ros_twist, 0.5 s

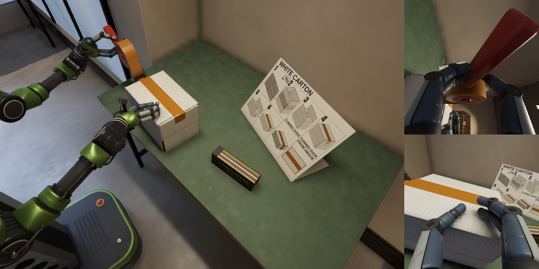R 569 -30 209, 97 16 -19, 21 -93 29, 19, tips 0 -19 146, 12 18 147, -12 17 146. L 607 347 267, 90 -43 7, -6 5 100, 18, tips 0 20 146, 12 -11 144, -12 -18 146. Base. Camera 359 -618 855, 35 47 -81, 80 -60 0

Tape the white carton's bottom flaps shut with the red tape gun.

right_twist: {linear: {x: 0.000, y: 0.000, z: 0.000}, angular: {x: 0.00, y: 0.00, z: 0.00}}
right_gripper: {position: 0.024}
right_thumb: {thumb_x: 0.000, thumb_y: 0.000, thumb_z: 0.000}
right_index: {index_x: 0.000, index_y: 0.000, index_z: 0.000}
right_middle: {middle_x: 0.000, middle_y: 0.000, middle_z: 0.000}
left_twist: {linear: {x: 0.002, y: -0.009, z: -0.037}, angular: {x: 0.12, y: 0.01, z: 0.00}}
left_gripper: {position: 0.002}
left_thumb: {thumb_x: 0.000, thumb_y: -0.002, thumb_z: 0.000}
left_index: {index_x: 0.000, index_y: -0.002, index_z: 0.002}
left_middle: {middle_x: 0.000, middle_y: 0.004, middle_z: -0.001}
cmd_vel: {linear: {x: 0.000, y: 0.000}, angular: {z: 0.000}}
